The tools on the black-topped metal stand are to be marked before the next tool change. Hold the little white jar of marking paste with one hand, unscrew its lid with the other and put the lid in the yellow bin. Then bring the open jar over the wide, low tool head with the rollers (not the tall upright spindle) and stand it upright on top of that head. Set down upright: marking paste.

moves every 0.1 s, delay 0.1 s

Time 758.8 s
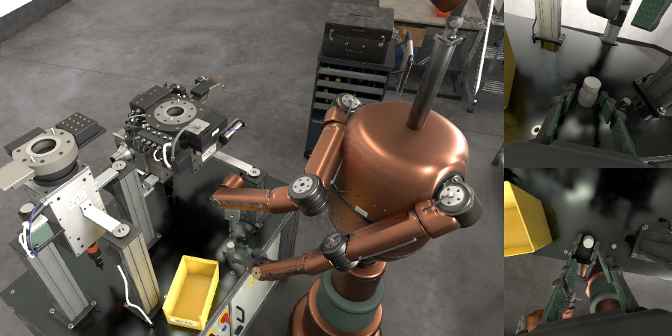C545 R483826489500600500509500600050e543719443 L480862490433541562568500574056e573767426

L501500501500500500500
hold
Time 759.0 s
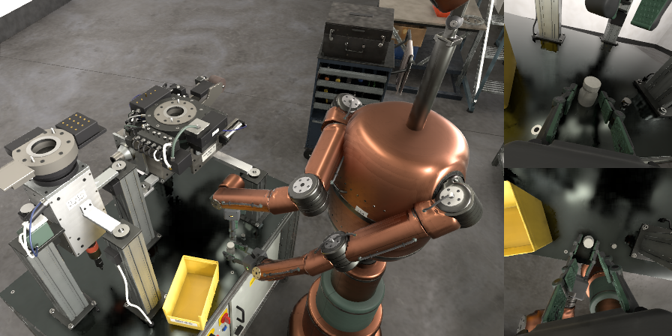C545 R483826489500600500509500600050e543719443 L480862490433541562567500574049e573767425

hold
hold
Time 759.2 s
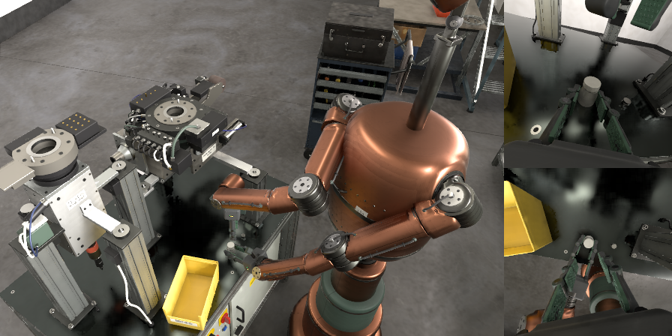C545 R483826489500600500509500600050e543719443 L480862490433541562568500574037e573767426

hold
L500500500500500500495
hold
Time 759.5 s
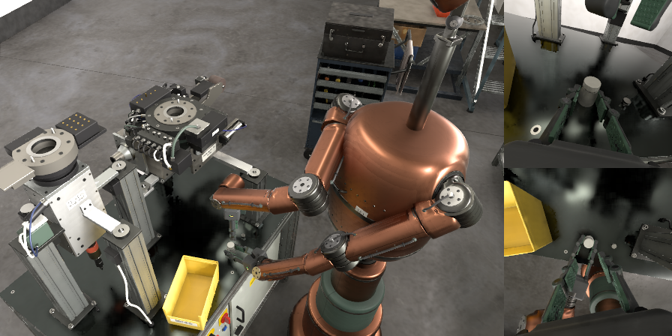C545 R483826489500600500509500600050e543719443 L480862490433541562568500574037e573767426

hold
hold
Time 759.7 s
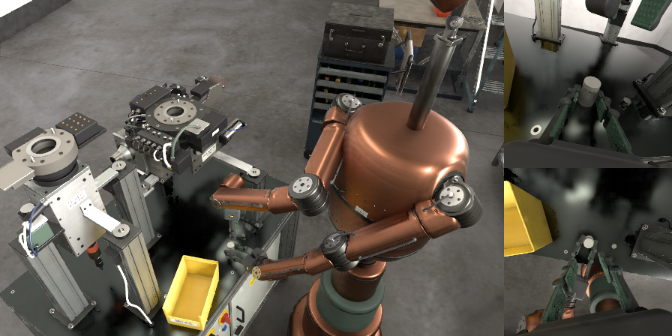C545 R483826489500600500509500600050e543719443 L480862490433541562568500574037e573767426

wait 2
L500494499
L501487499
